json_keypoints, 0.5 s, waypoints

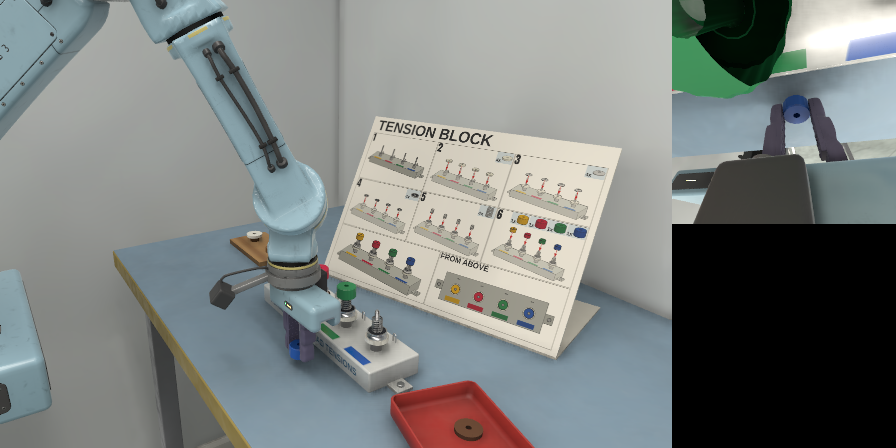R 466 -234 31, 0 0 -100, 4 -100 0, 25. Camera 161 -805 427, 51 79 -34, 84 -54 0
{"arm": {"points": [466.6, -234.6, 151.0, 465.3, -212.0, 31.1, 467.2, -256.8, 31.0]}}

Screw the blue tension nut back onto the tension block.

{"arm": {"points": [480.4, -249.4, 235.0, 472.3, -241.6, 115.1, 486.3, -255.9, 114.9]}}
